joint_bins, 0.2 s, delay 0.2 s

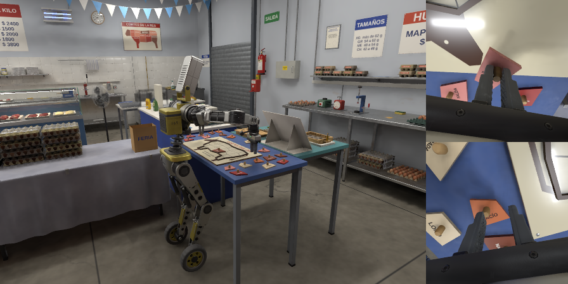R joints 107 73 -120 111 -90 75 -136, 389 -350 69, 1 0 -100, 13 99 0, 34. L joints 69 69 -77 140 -104 98 -32, 293 261 85, 3 14 -99, -98 20 0, 12. Torso joints 426. Base. Camera -660 -1717 629, 46 85 -27, 88 -48 -2

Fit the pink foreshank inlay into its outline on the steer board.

128 127 128 127 128 129 128 80 136 99 119 127 135 133 178 0 127 128 128 128
